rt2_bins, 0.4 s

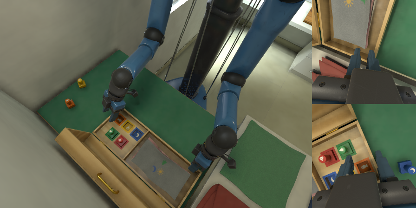R 631 -105 104, 42 -11 -90, -25 -97 0, 50. L 569 323 93, 37 0 -93, -93 1 -37, 18. Base. Camera 757 223 804, -39 -25 -89, -63 78 6

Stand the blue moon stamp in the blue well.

0 82 79 129 129 128 134 120 128 128 128 128 128 128 207 128 128 128
